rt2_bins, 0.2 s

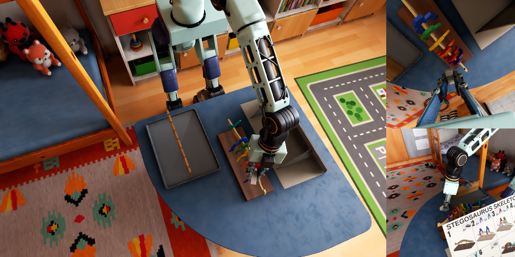R 729 -12 163, 24 -11 -97, 43 90 0, 17. Base. Camera 824 -275 949, -38 15 -91, 35 94 0

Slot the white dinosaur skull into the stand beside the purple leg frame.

0 148 140 128 129 128 175 254 128 128 128
